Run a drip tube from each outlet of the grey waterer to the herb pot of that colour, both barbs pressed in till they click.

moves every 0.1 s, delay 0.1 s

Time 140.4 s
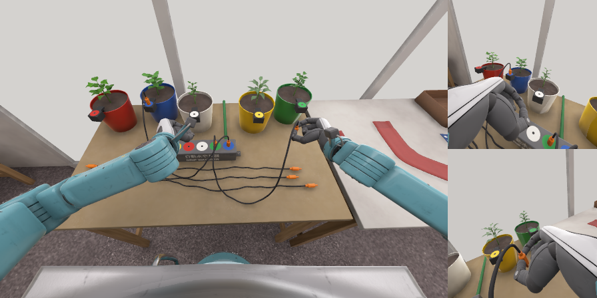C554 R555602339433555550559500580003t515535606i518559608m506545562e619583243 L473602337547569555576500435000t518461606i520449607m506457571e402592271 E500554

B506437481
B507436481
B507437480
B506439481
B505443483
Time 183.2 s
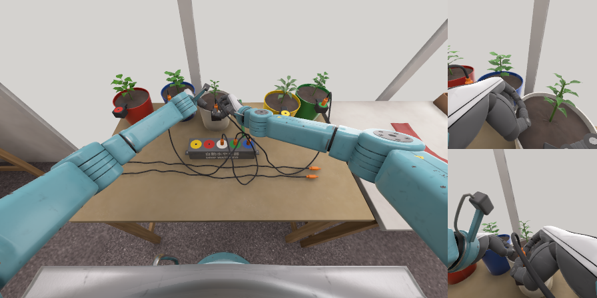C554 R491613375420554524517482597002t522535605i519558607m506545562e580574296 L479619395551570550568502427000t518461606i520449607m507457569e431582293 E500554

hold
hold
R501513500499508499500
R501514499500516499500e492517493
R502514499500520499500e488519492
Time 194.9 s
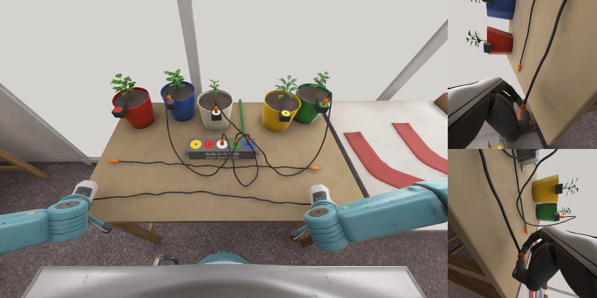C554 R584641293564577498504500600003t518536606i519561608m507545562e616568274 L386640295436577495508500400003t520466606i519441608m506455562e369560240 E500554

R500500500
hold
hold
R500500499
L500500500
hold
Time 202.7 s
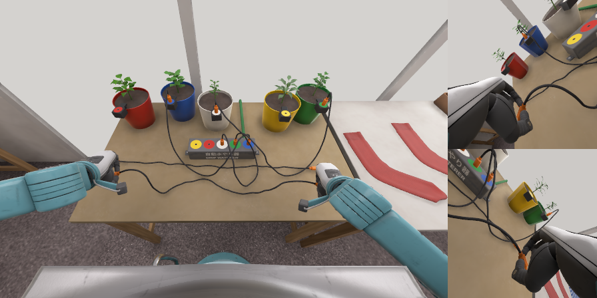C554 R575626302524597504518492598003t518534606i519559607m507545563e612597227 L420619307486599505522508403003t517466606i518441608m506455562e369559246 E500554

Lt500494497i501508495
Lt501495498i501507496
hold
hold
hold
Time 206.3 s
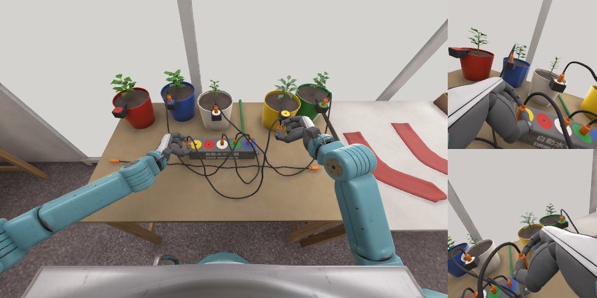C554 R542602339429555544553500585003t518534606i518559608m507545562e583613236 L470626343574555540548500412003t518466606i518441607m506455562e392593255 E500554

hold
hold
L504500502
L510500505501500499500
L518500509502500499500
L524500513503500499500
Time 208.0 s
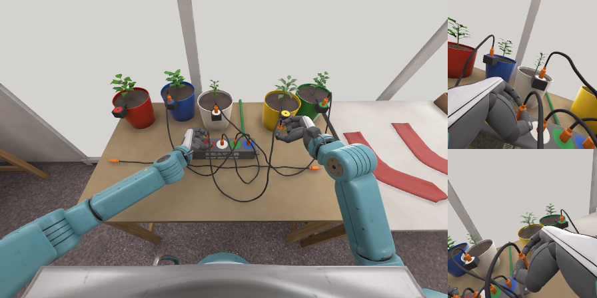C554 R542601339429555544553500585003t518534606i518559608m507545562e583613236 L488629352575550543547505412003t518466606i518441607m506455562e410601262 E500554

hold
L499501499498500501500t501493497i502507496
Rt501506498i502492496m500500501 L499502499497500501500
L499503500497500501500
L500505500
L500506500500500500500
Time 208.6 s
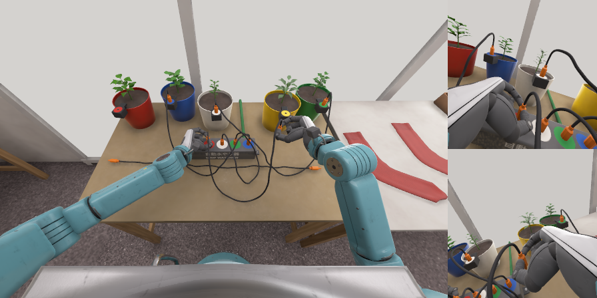C554 R542601339429555544553500585003t518534606i519559608m507545563e583613236 L488630352574553541547502412003t518466606i520441607m506455562e409601263 E500554

L500506500501499500500
L500506500502493501500
L500507499503486502500t500491497i500509495
L499506499502489502500t500489496i501511494
L499504500500495501500t500488494i502512493
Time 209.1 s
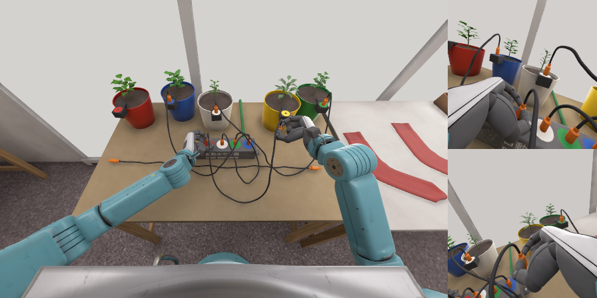C554 R542601339429555544553500585003t518534606i519558608m507545563e583613236 L488632352568552552557506418003t518466606i518441607m506455562e414605260 E500554

Lt501486493i503514491
Lt501484492i503515490
Li503516490
L500503500500499500500t500483491i503517489
L500506499502492501500t501482490i504518488e512506495
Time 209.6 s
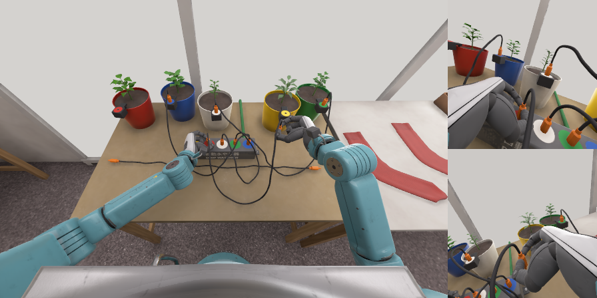C554 R542601339429555544553500585003t518534606i519558608m507545563e583613236 L487632353567552553559506419002t519466606i518441607m506455562e416606259 E500554

L500509498503487503500e521510492
L500511499503497503500
L499511499502510503500
L498511499501517502500
L499511499500519501500
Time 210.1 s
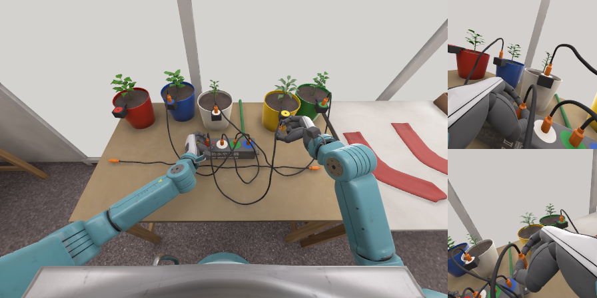C554 R542601339429555544553500585003t518534606i519558608m507545563e583613236 L487633353565551556559513420002t521465605i518441607m506455562e418607258 E500554

L499509500499520501500
L499507499499518500500
L498506499499511500500
hold
Lt498482490
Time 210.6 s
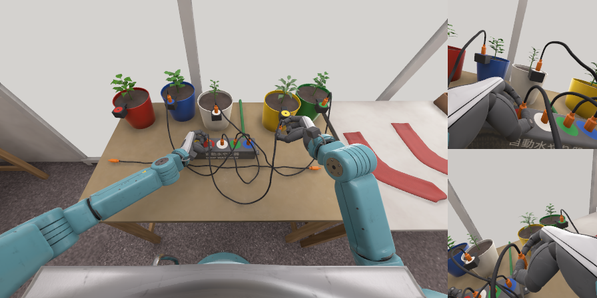C554 R542601339429555544553500585003t518534606i519558608m507545563e583613236 L488634352578551537535514407002t521465606i518442607m506455562e408601263 E500554

hold
L499506499499499500500
L499508499498493500500
L499509498497486499500e515512490
L499510498497481499500e521516487
L499511498499480500500
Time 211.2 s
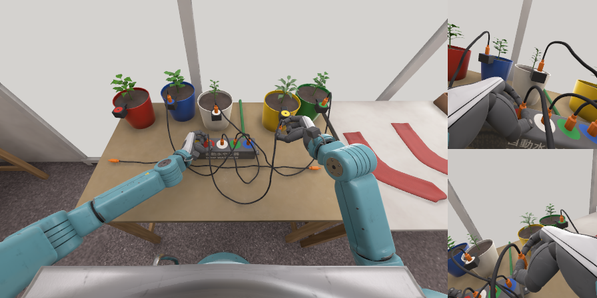C554 R542601339429555544553500585003t518534606i519558608m507545563e583613236 L488634353574551543544512411002t521465605i518441607m506455562e411603261 E500554

L498511498499480501500
L498511498498483501500
L497508499496496499500
L497506500495509497500t500486493i503514492
L497504500495516497500t500495498i501505498
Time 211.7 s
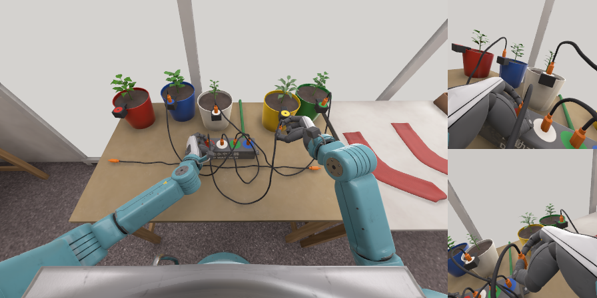C554 R542601339429555544553500585003t518534606i519558608m507545563e582613236 L488634353561552560565511425002t520465605i518441607m506455562e421609257 E500554

L498502500495517497500t500501500i500499500
L498501500496512498500t500501500
L498499500t500502500i500498500
L496497498499501499500i500498500e492494502
L492495496t499505500i499493500m500501502e489494499
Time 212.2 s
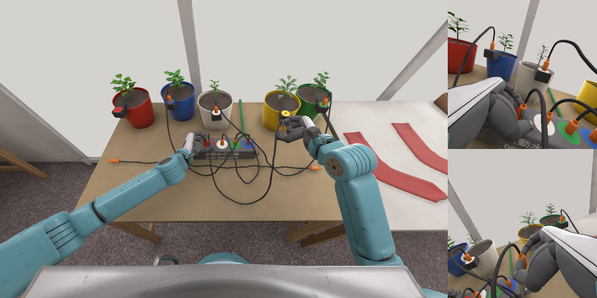C554 R542601339429555544553500585003t518534606i519558608m507545563e583613236 L488634352574552541547503412005t521467606i518440607m506455562e411603261 E500554

L484492492t498507501i499493500m500501506e482493494
L477491487t498505501e476492489
Rt502507497i500492495 L474488486t498502500m500500506e473489487
L474488486m500500506e474488487
L478490488m500500505e478489489
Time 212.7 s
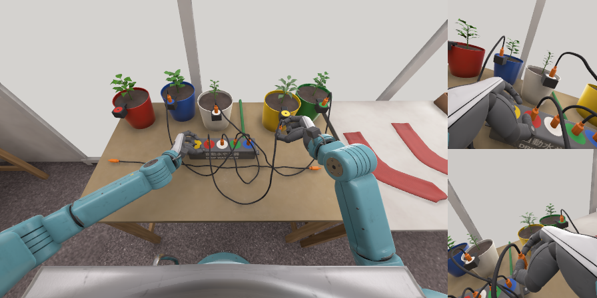C554 R542601339429555544553500585003t518534606i519558608m507545563e583613236 L479630347575552541547503412015t518474607i517432607m506456568e401598257 E500554

L483493491m500500504e483490492
L489495494
L493497497t500501500
hold
L499500500
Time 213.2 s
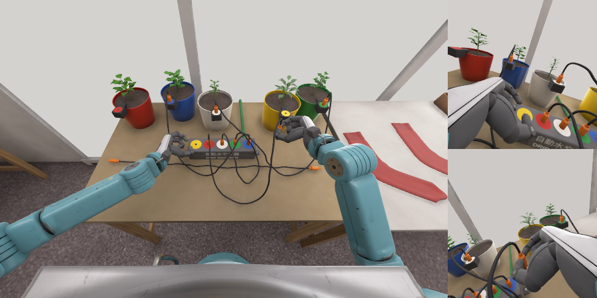C554 R542601339429555544553500585003t519534606i518558608m507545563e583613236 L470626343575552541547502412015t518474606i517432607m506456574e392594253 E500554

hold
hold
R498498499 L498492499499501501500t500495500i500505500
R495497498 L495481499498504503500
R490494496 L488464502498508505500
R487492495 L480452505497511506500t500498500i501505500
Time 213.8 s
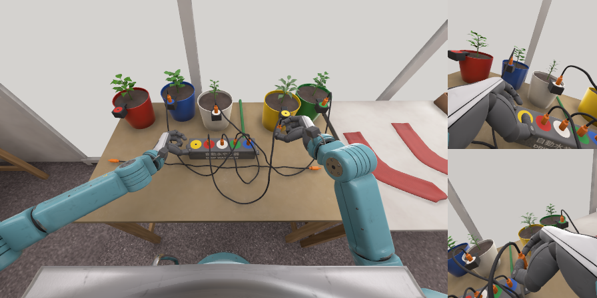C554 R542601338429555544553500585003t519534606i518558608m507545563e582613236 L470623342575553540546502411012t518473606i517434607m506456574e389590255 E500554

R487491495 L475453509496511506500
R489492495 L475461511496511506500t500498500i501505500
R492494497 L480474511497508504500t500497500i500505500
R494497498 L487484508498505502500t500497500i500505500
R497499499 L494493504t500497500i500505500
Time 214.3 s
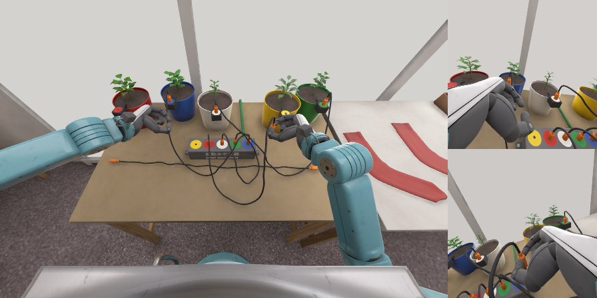C554 R536597336429555544553500585003t519534606i518558608m507545563e577614237 L458602346574563522528501404004t518468606i519442608m506456574e377566261 E500554

Lt500497500i501505500
Lt500497500i501505500
Lt500497500
Lt500496500
hold
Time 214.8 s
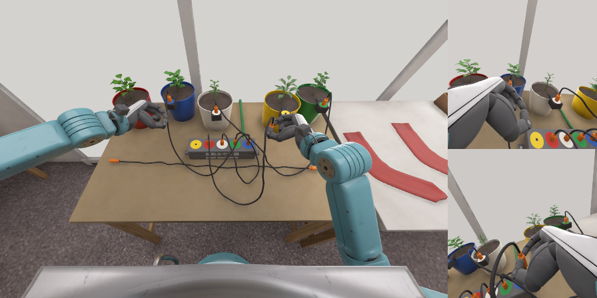C554 R535596336429555544553500585003t519534606i518558608m507545563e577614238 L456600347574564520526500403000t518463607i520449608m506456574e376564262 E500554

Lt500495500
L501501500t500498499
Lt500498498i500503498m500500499
Li500503498m500500497
hold
Lm500500497
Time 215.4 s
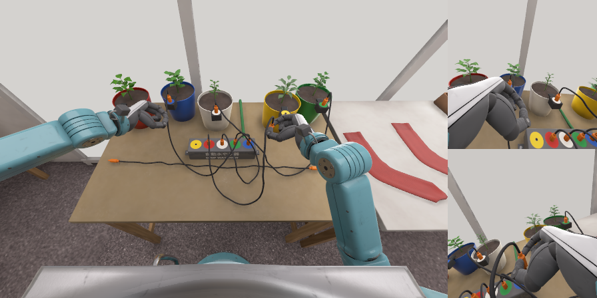C554 R535596336429555544553500585003t519534606i518558608m507545563e577614238 L457600347574564520526500403000t517461606i519449608m506456572e376564262 E500554

Lm500500497 B500502500
Lm500500497 B500509500
B501520500
L498500500500500500500 B501531500
Rt500507497 B502540500
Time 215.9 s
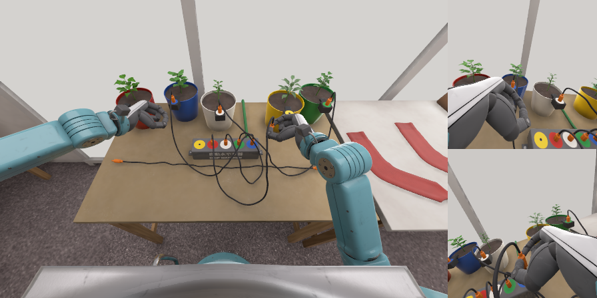C554 R535596336429555544553500585003t519534606i518558608m507545563e578614238 L456600347574564520526500404000t517461606i519449608m506456568e378564262 E500554

B502548500
B502555500
B502560500
B502563500
B502565499
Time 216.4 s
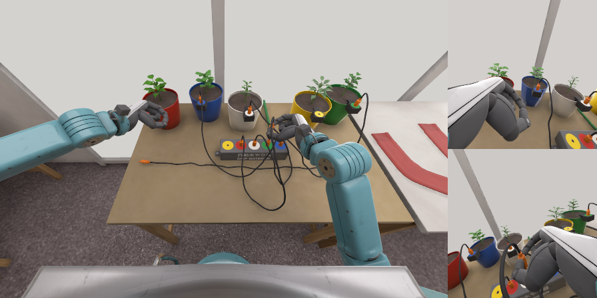C554 R535596336429555544553500585003t518534606i518558608m507545563e580614238 L457600347574564520526500403000t517461606i519449608m506456568e380564262 E500554

Li501501499 B503565499
B503564500
Li500501499 B502560500
B502555500
L501500499 B502548500
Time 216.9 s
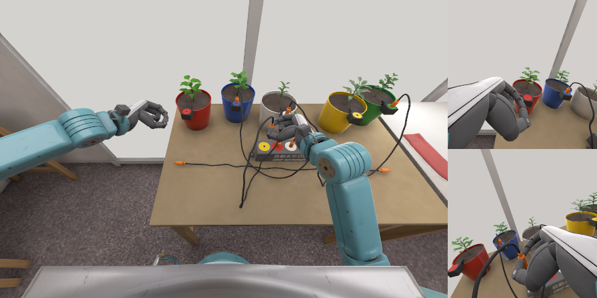C554 R535596335429555544553500585003t518534606i518558608m507545563e577614237 L457600347574564520526500403000t517461606i520449607m506456568e377564262 E500554

B501540500
B501531500
B501522500
B500511500
hold
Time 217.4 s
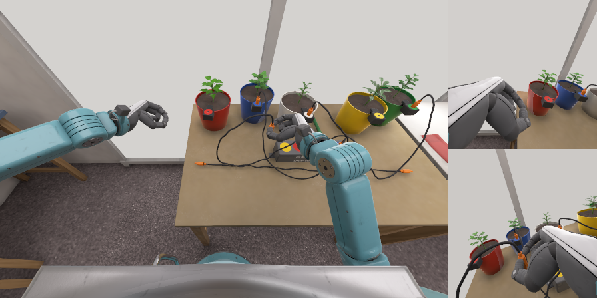C554 R535596336429555544553500585003t518534606i518558608m507545563e578614238 L457600347574564520526500403000t517461606i519449607m506456568e378564262 E500554

hold
hold
hold
hold
hold
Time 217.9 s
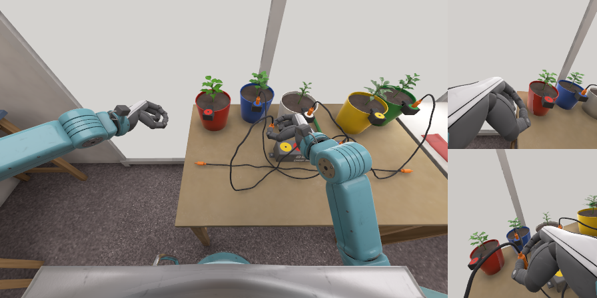C554 R535596336429555544553500585003t518534606i518558608m507545563e577614238 L457600347574564520526500403000t517461606i519449607m506456568e377564262 E500554

hold
hold
hold
hold
hold
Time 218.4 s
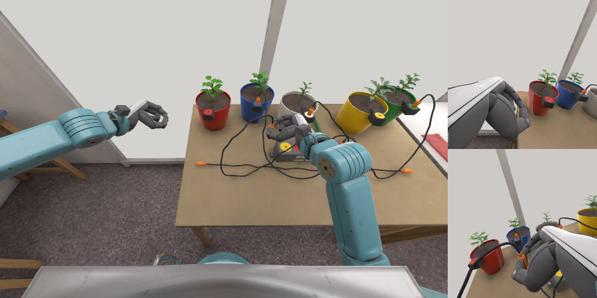C554 R535596336429555544553500585003t518534606i518558608m507545563e577614238 L457600347574564520526500403000t517461606i519449607m506456568e376564262 E500554

hold
hold
hold
hold
hold
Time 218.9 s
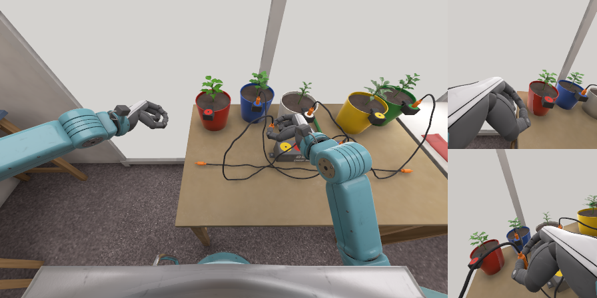C554 R535596336429555544553500585003t518534606i518558608m507545563e577614238 L457600347574564520526500403000t517461606i519449607m506456568e376564262 E500554

hold
hold
hold
R496500503e500500503 L500503506
R491500506501501500500t499507497e499499507 L501507513
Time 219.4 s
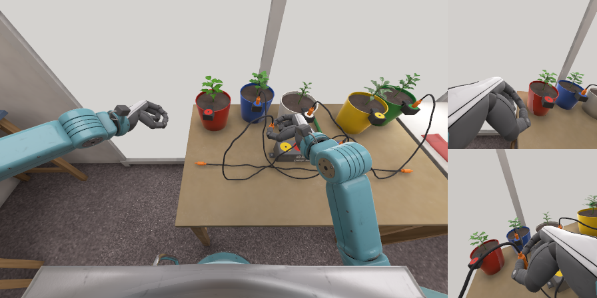C554 R535596336429555544553500585003t518534606i518558608m507545563e577614238 L457600347574564520526500403000t517461606i519449607m506456568e376564262 E500554

R483501512501503500500e498499514 L502512526
R477502518501504501500e495498520 L504516538t501499499
R470502523501504501500e490497525 L507519549
R466502525502504501500e490494530 L510520556
R464502526502504501500e493491534 L514518558
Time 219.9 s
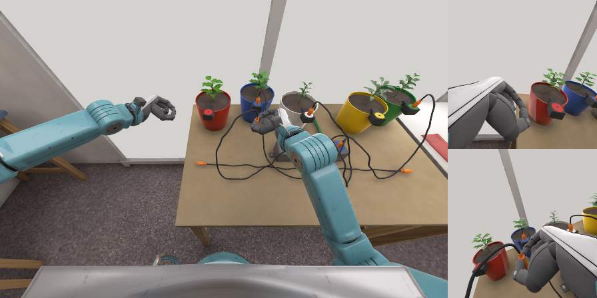C554 R523597345431553549557498582003t517534606i518558608m507545563e574613246 L459608366574564520526500403000t518461606i519449607m506456568e385568273 E500554

R465503527502504501500t501508497i502491494e494489537 L519516557
R466503527502503501500t501510496i502489493e493486538 L523513552
R466503526501503501500t502511495i503488492e490483538 L525510546
R465503526501504500500t502513494i503487491e487480537 L525507535
R466503526502504500500t502514493i503485490e480481532 L524507523
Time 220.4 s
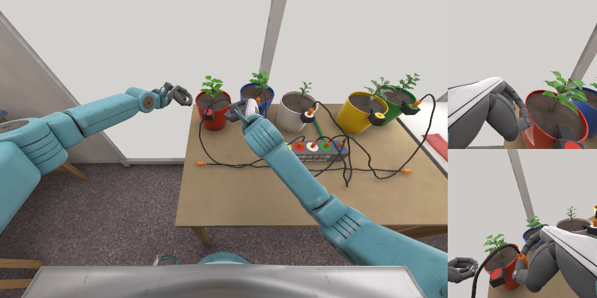C554 R504599359434551556563497578003t517534606i521558608m507545563e570607265 L470615392574564520525500403000t518461606i519449607m506456568e410566294 E500554

R468504526502504501500t502514493i500485490e473486523 L519507512
R470506524501503501500 L512505505
R474507520501502500500 L505505502
R479508517e480489512 L502506501500499500500
R485511512e491488513 L501507500
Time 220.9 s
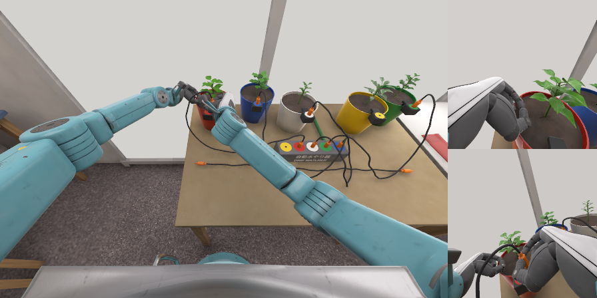C554 R488602372437549560567495574002t517534606i518558608m507545563e556599277 L478618397574564520526500403000t518461606i519449607m506456568e425569298 E500554

R491511509500501501500e498489511 L500508500
R496509504t502512494i503486491e501493507 L500508499
R498507502t501508497i502490494m500500499e502496504 L499509498
R500505501t501505499i502492496 L499510498
Lt500493497i501506497
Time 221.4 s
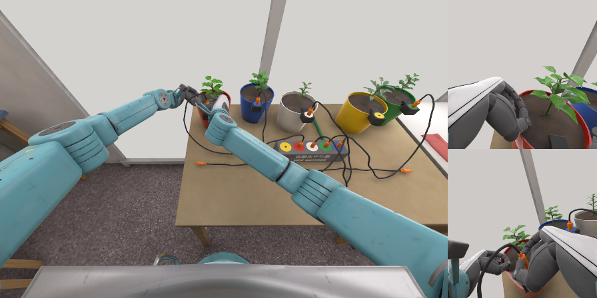C554 R485606376437548561568495573003t517534606i518558608m507545562e554594283 L477620398574564521527501404000t518461606i520450607m506456568e427571298 E500554

Rt501506498 Lt501487493i502510494m500500499
Ri501492495m500500501 Lt502484491i503513492m500499498
Lm500500497
Li503512491m500500497
Lm500500497
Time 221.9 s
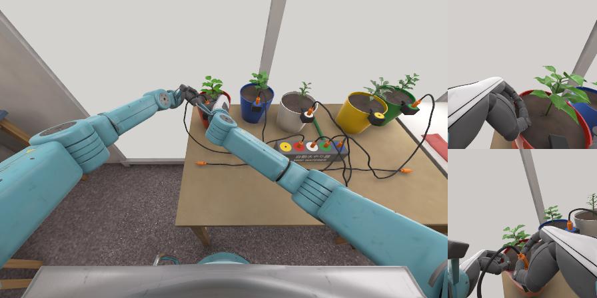C554 R485606375437548561568495573003t517533607i519558608m507545563e554594283 L477620398574564522527502404000t518461606i520451607m506456565e427571298 E500554

Lm500499498
R499501502
hold
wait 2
R499501502499500504500
R499502503498500507500
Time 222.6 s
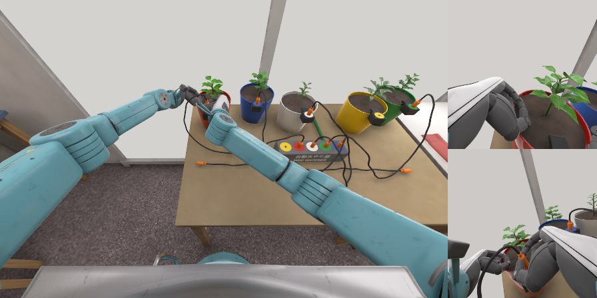C554 R485606376437548561568495573003t517533607i519558608m507545563e554594283 L478620398574564522527502404000t518460606i520451607m507455563e427571298 E500554

R499503503498500508500
R499502502499500508500
R500502501499500505500
R500501501
Rt502507497i501493495
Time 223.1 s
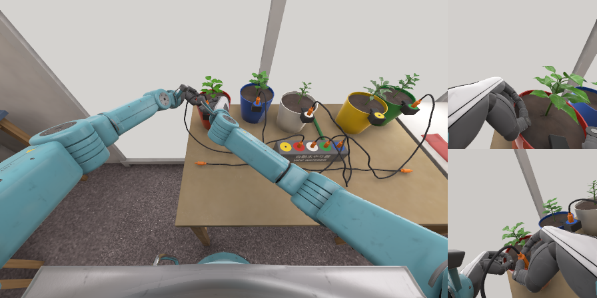C554 R484607376432542560568505573003t517533607i519558608m507545563e554596282 L478620398574564522527502404000t518460606i520451607m507455563e427571298 E500554

hold
Rt502508497i501492495
R500501501
R500502500
R500504500
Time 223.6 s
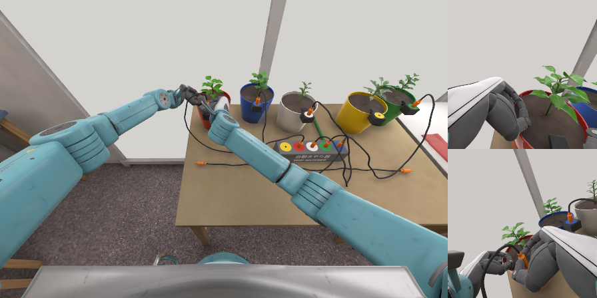C554 R484607376432542560568506573003t518533606i518558607m507545563e554596282 L478620398574564522527502404000t518460606i520451607m507455563e427571298 E500554

R500505501
R500506501501500500500
R500507501501498499500
R500507502501492499500
R501509502502487498500t501510496i502490495 L499509498
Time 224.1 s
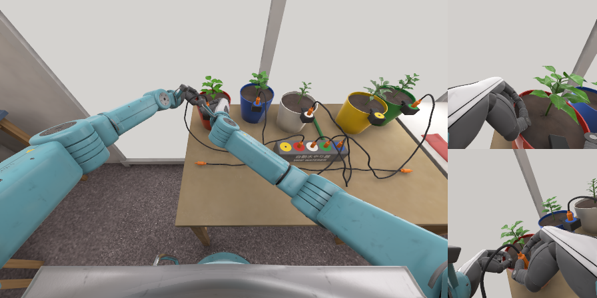C554 R484609376431541560567504574003t518534606i518558607m507545563e554596281 L478620398574564522527502404000t518460606i520451607m507455563e427571298 E500554

R501508501501490499500t501512495i503489494
Rt500513494i503487493
Rt500515493i502485491
Rt500516491i501484489
Rt502517491i504483488
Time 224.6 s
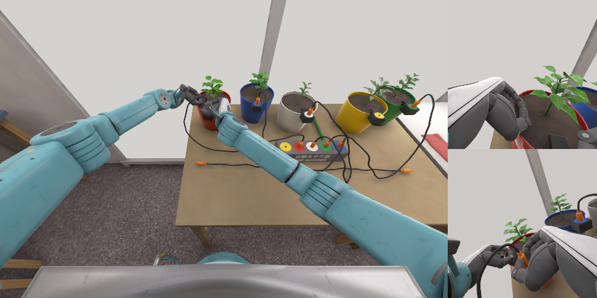C554 R484610376425541552557502582002t519535606i518558608m507545563e559596282 L478620398574564521527502404000t518460606i520451607m507455563e428571298 E500554

hold
hold
hold
R500509501502492498500i504482487e512496504
R500512501504487496500t501518491i504481487
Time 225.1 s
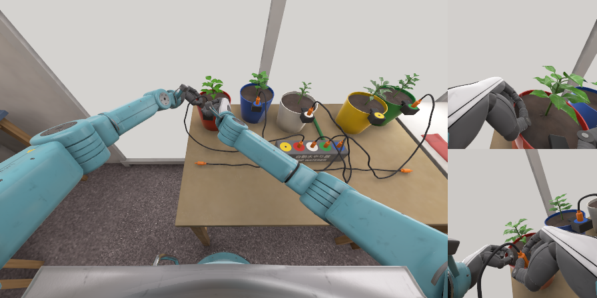C554 R484610376425541552557502582002t519535606i518559608m507545563e559596282 L478620398574564522527502404000t518460606i520451607m507455563e428571298 E500554

R501514500504496496500
R500512499503510497500i504481487
R500513499501518498500
R501513500499520499500e472506491
R501513500499520499500t501518489i504481488e475499498
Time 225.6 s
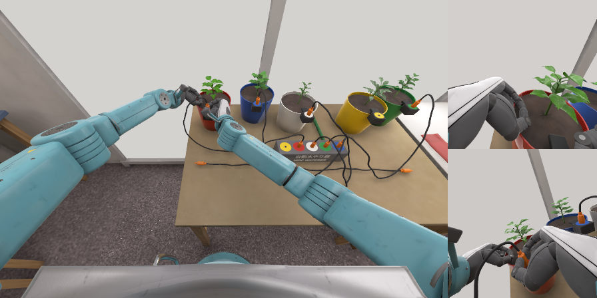C554 R484611376428541556559493580001t520536605i519559608m507545563e556597280 L478620398574564521527502404000t518460606i520451607m507455563e428571298 E500554

R501512499499519499500e477496501
R500511499499512500500e484497500
hold
hold
hold
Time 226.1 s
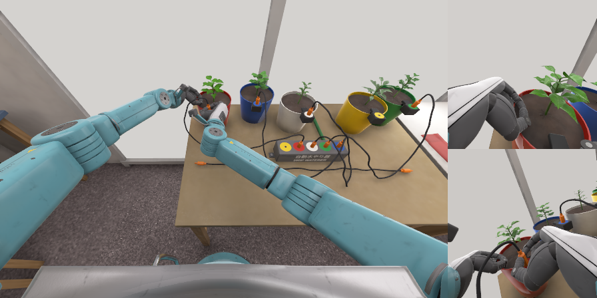C554 R485612377444541572577492564001t520536605i518559608m507545563e548596280 L478620398574564521527501404000t518460606i520451607m507455563e428571298 E500554

R499506499495493504500e516498506
R499504500492486507500t500514493i503485491e529496510
R499503500493489506500t500505498i501494498 L498507498
R497502499495495504500t501499500i499500500 L498504499
R496501498t501499500i499501500 L498501499
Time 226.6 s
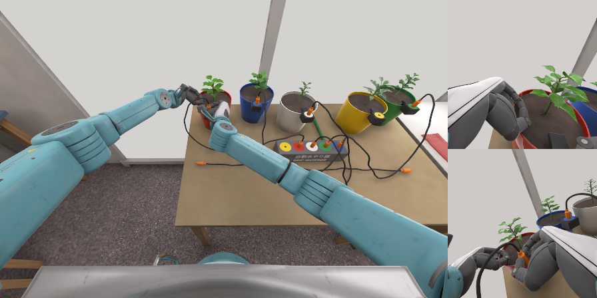C554 R485612376433541562568502573002t520536605i519560608m507545563e555594283 L478620398574564521527501404000t518460606i520451607m507455563e427571298 E500554

R497501498t501498500i500501500 L498498500
R500499496499500501500t501497501i500501500 L494494500
R504497493t500494501i500504499m500499502 L489491498
R512493487t498493501i499507498m500499505 L479488496t502486492i503511492
R519490482t497494501i499506498m500500506 L468486494t502486491i503512491
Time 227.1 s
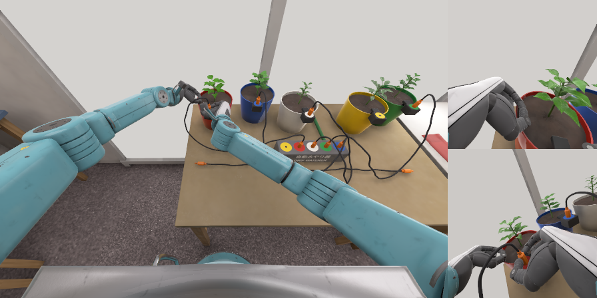C554 R486611374432542560568506573008t521532606i518564609m507545563e558595282 L476617397574564520527500404000t518460606i519450607m507455563e425569298 E500554

R522489480t497497500i499503500m500500506 L462486492500498500500t501491494i501506495m500500502
R521489480i500500501m500500505e528504492 L463488490500495500500t500502499i499494499m500501504
R518491483i500499500m500499505 L469491490499492500500t500510501i498486501m500500508
R514493487t500499500i500499500 L476493492499490500500t500512502i497486501m500500506
R510495492 L484495495500491499500t500509502i498491501m500500506
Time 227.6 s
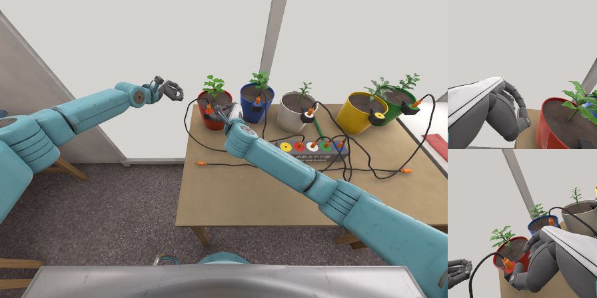C554 R496606365432541560568505573015t517526606i517569608m507544572e571598278 L458611394572565525533500406000t518462605i520445607m507455567e406564293 E500554

R506497495 L490497497500493499500t500504500m500501504
L495498498500496500500
hold
R500500500
hold
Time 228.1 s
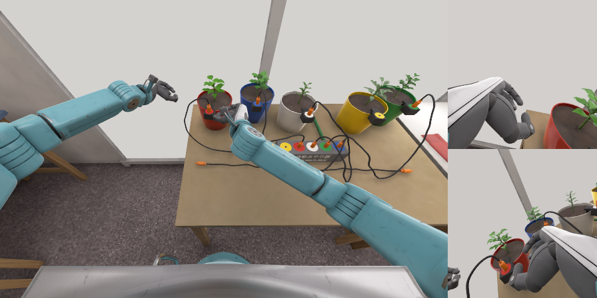C554 R499604362432541560568506573016t517526606i517569608m507544574e574599276 L453609392569564533543500410010t518471606i518436608m507456574e401565289 E500554

hold
hold
hold
R500500499
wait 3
R501501497t500502500i500498500 L495500495
R502500494t500505498i501495498m500500499 L488499489
